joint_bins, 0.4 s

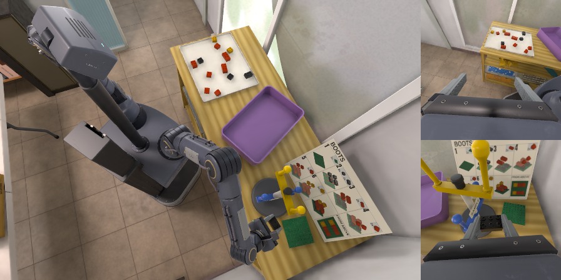R joints 108 25 -16 80 72 81 58, -1 -723 220, 71 -37 -60, -46 -89 0, 46. L joints 70 -16 -16 115 42 85 56, 217 423 317, 71 -34 -62, -43 -90 0, 110. Torso joints 522. Base. Camera -153 -482 1156, 31 18 -94, 56 -83 2

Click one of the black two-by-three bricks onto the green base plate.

119 186 136 74 158 85 147 85 128 128 128 128 128 128 128 255 128 128 128 128
